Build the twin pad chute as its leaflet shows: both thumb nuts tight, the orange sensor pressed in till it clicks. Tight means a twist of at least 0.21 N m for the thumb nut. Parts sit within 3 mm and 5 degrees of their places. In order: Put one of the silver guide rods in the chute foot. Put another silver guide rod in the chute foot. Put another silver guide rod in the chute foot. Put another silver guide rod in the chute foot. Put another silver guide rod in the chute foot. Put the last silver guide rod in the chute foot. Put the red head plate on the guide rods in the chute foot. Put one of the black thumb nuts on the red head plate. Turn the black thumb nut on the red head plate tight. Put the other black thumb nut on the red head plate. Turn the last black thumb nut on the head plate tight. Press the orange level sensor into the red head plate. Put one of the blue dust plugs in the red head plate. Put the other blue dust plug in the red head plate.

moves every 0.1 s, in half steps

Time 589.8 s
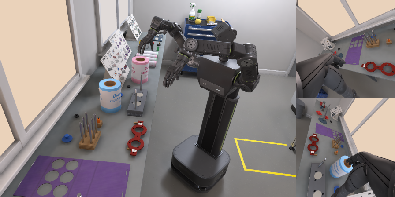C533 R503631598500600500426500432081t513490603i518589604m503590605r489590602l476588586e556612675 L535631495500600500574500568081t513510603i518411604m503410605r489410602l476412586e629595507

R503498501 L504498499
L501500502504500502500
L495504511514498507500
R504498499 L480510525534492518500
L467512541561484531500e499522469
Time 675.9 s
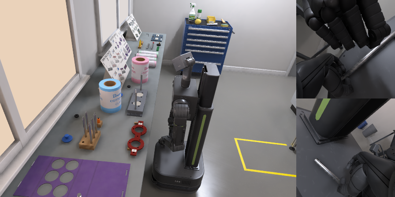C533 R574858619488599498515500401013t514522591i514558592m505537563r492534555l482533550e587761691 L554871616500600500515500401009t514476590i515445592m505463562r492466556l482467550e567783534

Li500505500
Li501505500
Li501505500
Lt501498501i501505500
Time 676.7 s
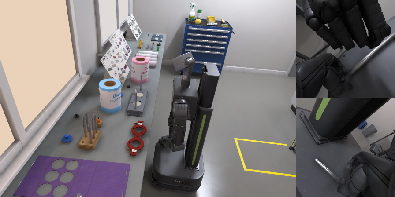C533 R574858619488599498515500401013t514522591i514558592m505537563r492534555l482533550e587761691 L554871616500600500515500401002t515472591i515451592m505463562r492466556l482467550e567783534

Li501506498m500500497r500500497
Lt501496498
Lm500500497r500500498l500500498
Lr500500498l500500498
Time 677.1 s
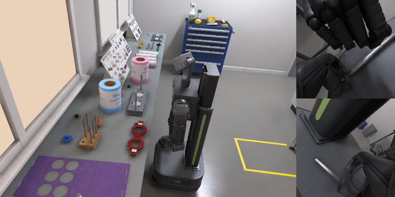C533 R574858619488599498515500401013t514522591i514558592m505537563r492534555l482533550e587761691 L554871616500600500515500401002t515472590i515452592m505463559r492466553l482467548e567783534

Lm500500497r500500498
Lr500500498l500500498
hold
Lm500500498r500500498l500500498
hold
L500498500
L502494499499498503500
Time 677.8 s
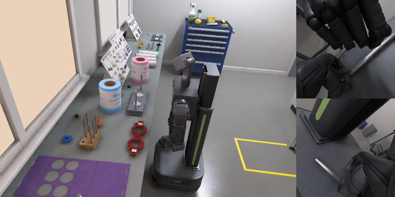C533 R574858619488599498515500401013t514522591i514558592m505537563r492534555l482533550e587761691 L554871616500600499515499401002t515472590i515452592m505463555r492467549l482467544e567783534

L502490499500498507500m500499499r500499499l500499499
L503486501499500510500
L500486500498500511500
L500484500498500511500
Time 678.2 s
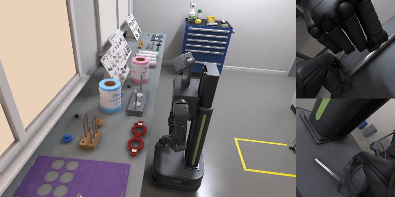C533 R574858619488599498515500401013t514522591i514558592m505537563r492534555l482533550e587761691 L554869616495600499516499401003t515473591i515453592m505462554r492466549l482466544e571783533

L500486500498500511500r499499499
L502486499499500510500
L502490499
L502492499501500504500
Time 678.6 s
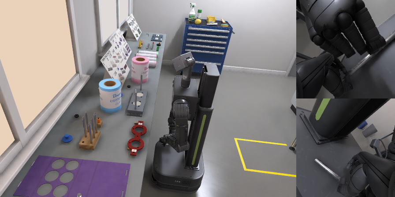C533 R574858619488599498515500401013t514522591i514558592m505537563r492534555l482533550e587761691 L554867616490599498516500401003t515473591i515453592m505462554r491465548l482466543e575783533

hold
L500498500
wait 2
R499506498
R495514496
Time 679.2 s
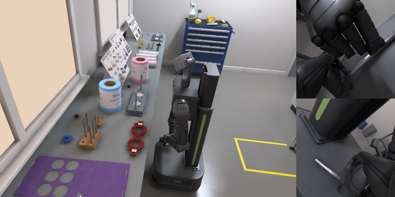C533 R574859619488599498515500401013t514522591i514558592m505537563r492534555l482533550e587761691 L554866616489599498516500401003t515473591i515453592m505462554r491465548l482466543e575783533

R492522496502498499500
R492528496501498497500
R491530494
R492532496
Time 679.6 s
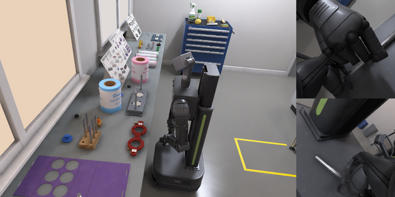C533 R573863618489599498516500401013t514522591i514558592m505537563r492534555l482533550e583764689 L554866616489599498516500401003t515473591i515453592m505462554r491465548l482466543e575783533

R493530497
R494526499
R497522499
R497518499
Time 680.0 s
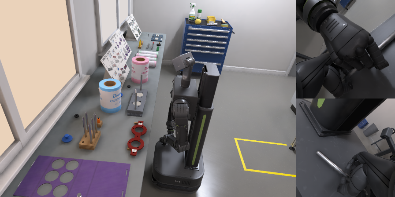C533 R572868618489599498516500401013t514522591i514558592m505537563r492534555l482533550e578766686 L554866616489599498516500401003t515473591i515453592m505462554r491465548l482466543e575783533

hold
hold
R500502500
Rt500503500i500497500
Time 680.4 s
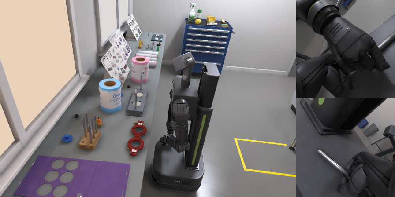C533 R571870618489599498516500401013t514522591i514558592m505537563r492534555l482533550e577767686 L554866616489599498516500401003t515473591i515453592m505462554r491465548l482466543e575783533

Rt501505500i501495500
Ri501495500
Rt500503500i501495500
Ri501495500
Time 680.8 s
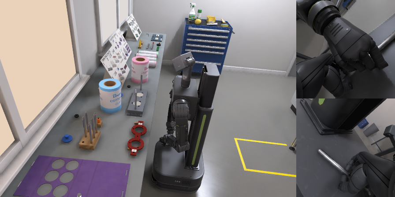C533 R571870618489599498516500401005t515526591i515552592m505537563r492534555l482533550e577767686 L554866616489599498516500401003t515473591i515453592m505462554r491465548l482466543e575783533

Rt500501500i501495500
Rt500502500i500494500
Rt500502500i499500500
Rt500499499i500498498
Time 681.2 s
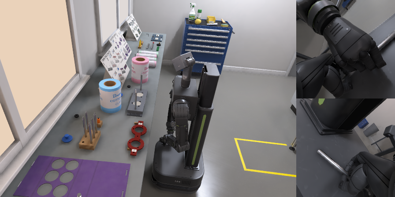C533 R571870618489599498516500401003t515527591i515549593m505537563r492534555l482533550e577767686 L554866616489599498516500401003t515473591i515453592m505462554r491465548l482466543e575783533

Rt500502498i501496497m500500498r500500499l500500498
Rt500503498i501494497m500500497r500500497
Rl501500498
Rm500500497l501500498
Rt501504498m500500497r500500498
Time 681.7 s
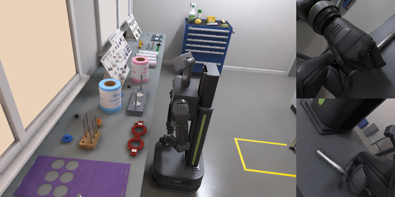C533 R571870618489599498516500401002t514527590i515547591m505537560r492534553l482533548e577767686 L554866616489599498516500401003t515473591i515453592m505462554r491465548l482466543e575783533

Rr500500498l500500498
Rm500500497r500500498l500500498
hold
Rt500504499m500500498r500501498l500500498
hold
R501498497
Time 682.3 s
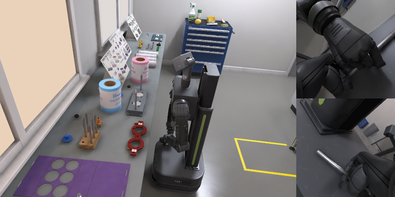C533 R571870618489599498516500401002t515527590i515548591m505537555r492534549l482533545e577767686 L554866616489599498516500401003t515473591i515453592m505462554r491465548l482466543e575783533

hold
Rm500501499r499501499l500501499
R499498498
hold
hold
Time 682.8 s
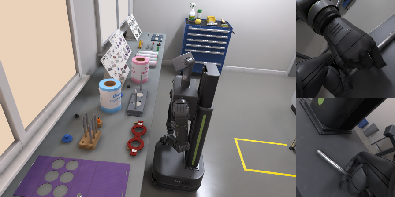C533 R571870618489599498516500401003t515527590i515548592m505538554r491535548l482534544e577767685 L554866616489599498516500401003t515473591i515453592m505462554r491465548l482466543e575783533

Lt500498499i501503498
Lt501500500i500501500
Lt500501500i500499500
Lt500502500i499498500
Lt500503500i500497500
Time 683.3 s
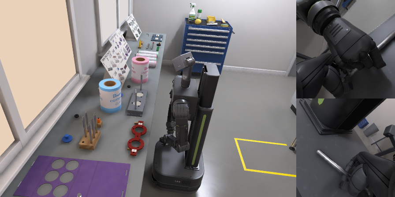C533 R571870618489599498516500401003t514527590i515548592m505538554r491535548l482534544e577767685 L554866616489599498516500401005t515474591i515451592m505462554r491465548l482466543e575783533

Lt499506501i499492500m500501503r500500501l500500501
Lt499508501i499490500m500500505r500500503l500501503
Lt499504500i499492499m500500505r500501503
Lm500500505r501502503l501502503
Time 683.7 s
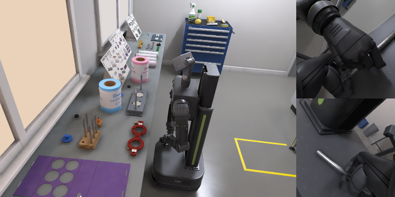C533 R571870618489599498516500401003t514527590i515548592m505538554r491535548l482534544e577767685 L554866616489599498516500401016t514480591i514442592m505463559r491466551l481467546e575783533

Lm500501504r500501504l501501503
L497496499r500500504
L494488499
L491476494l500500501
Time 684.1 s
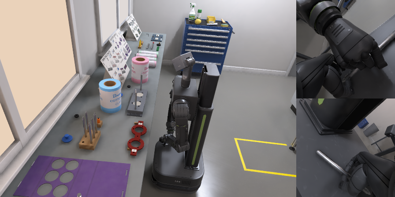C533 R571870618489599498516500401003t514527590i515548592m505538554r491535548l482534544e577767685 L553865616489599498516500401015t514480591i514441591m505464562r491466555l482467549e575783532

L486466486501500497500r500500501l500500501
L483464468501500494500
L483472442501500490500
L489478414503502486500
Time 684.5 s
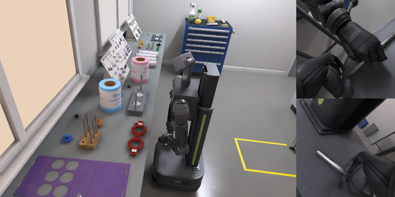C533 R571870618489599498516500401003t514527590i515548592m505538554r491535548l482534544e577767685 L551860609493600498516500401015t514480591i514441591m505464562r491466555l482468550e573782525

L492480390505506485500
L500482373506516487500
L514486361505528489500
L523490358506540494500
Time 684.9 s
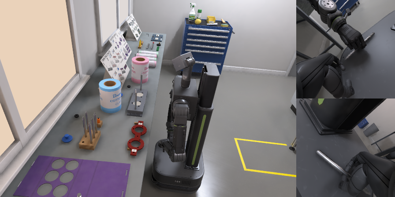C533 R571870618489599498516500401003t514527590i515548592m505538554r491535548l482534544e577767685 L551857588499600502505502400015t514480591i514441591m505464562r491466555l482467550e564778504

L532492356507546496500
L533492361507546496500
L533494368507544496500
L528496383505538497500
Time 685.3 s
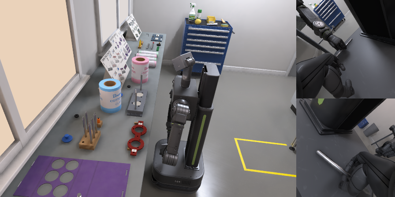C533 R571870618489599498516500401003t514527590i515548592m505538554r491535548l482534544e577767685 L557855566501600506478506403015t514480591i514441591m505464562r491466555l482467550e548766487

L523496401505532497500
L519496423503524498500
L511498445502518499500
L508500468
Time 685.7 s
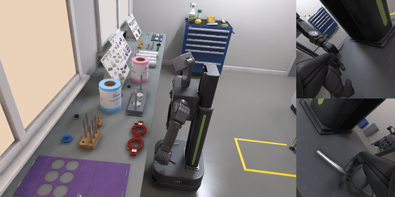C533 R571870618489599498516500401003t514527590i515548592m505538554r491535548l482534544e577767685 L560855553503600508465508407015t514480591i514441591m505464562r491466555l482467550e536757483

L503500483
hold
hold
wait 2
R500496500
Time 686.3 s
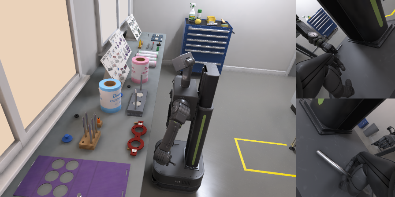C533 R571870618489599498516500401003t514527590i515548592m505538554r491535548l482534544e577767685 L560855552503600507464508407015t514480591i514441591m505464562r491466555l482467550e534756483

R500492500
R500486500
R502480499
R503478501
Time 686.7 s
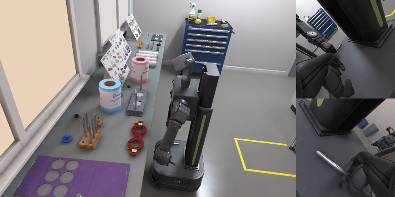C533 R571868618489599498516500401003t514527590i515548592m505538554r491535548l482534544e579766686 L560855552503600507464508407015t514480591i514441591m505464562r491466555l482467550e534756483

R501476502
R500476500
R500476500
R500480500
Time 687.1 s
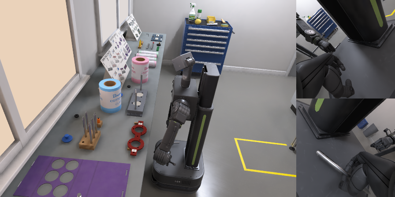C533 R571864618489599498516500401003t514527590i515548592m505538554r491535548l482534544e581764688 L560855552503600507464508407015t514480591i514441591m505464562r491466555l482467550e534756483

R500486500t500505497i501496499
hold
R500496500
hold
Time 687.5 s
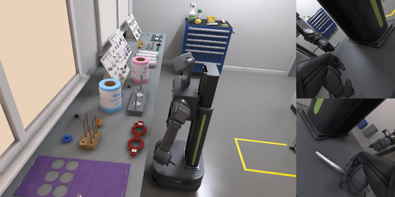C533 R571862618489599498516500401002t514528590i516548593m505538554r491535548l482534544e582764689 L560855552503600507464508407015t514480591i514441591m505464562r491466555l482467550e534756483

hold
L501498502
L502498506
L506494513502498499500e520506494
